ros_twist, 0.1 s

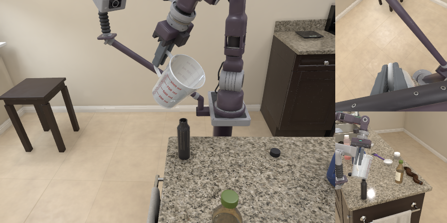R 256 -257 1253, -32 -45 -84, -82 58 0, 12. Camera 974 -159 1503, -85 -10 -52, -8 100 -6

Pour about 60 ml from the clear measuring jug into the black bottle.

twist: {linear: {x: 0.061, y: 0.111, z: -0.036}, angular: {x: 0.49, y: -0.36, z: 0.01}}
gripper: {position: 0.000}
